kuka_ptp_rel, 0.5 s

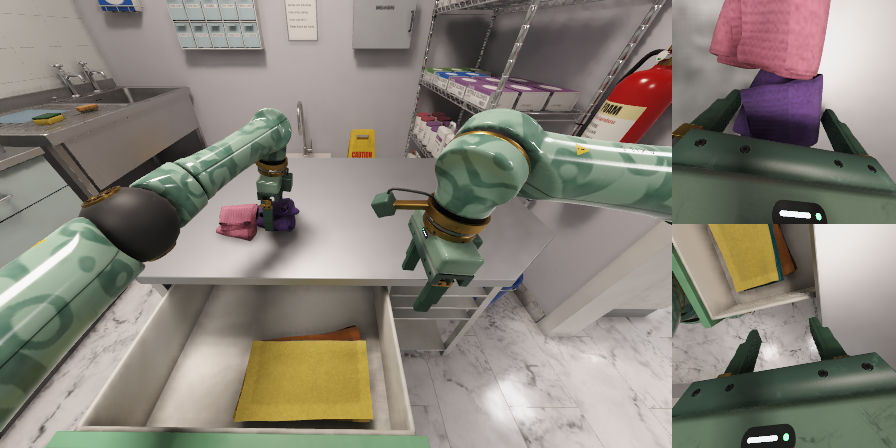R joints 116 42 -87 123 -112 106 -42, 441 -128 919, 1 11 -99, 100 0 1, 66. L joints 103 6 -72 36 110 -124 -19, 703 163 865, 1 14 -99, 100 0 1, 108. Torso joints 180. Base. Head 0 40. Camera 226 0 1221, 77 0 -64, 0 -100 0

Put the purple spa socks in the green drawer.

L: PTP_REL {A1 -0.62, A2 0.08, A3 -0.05, A4 0.05, A5 -0.74, A6 0.85, A7 -0.49}
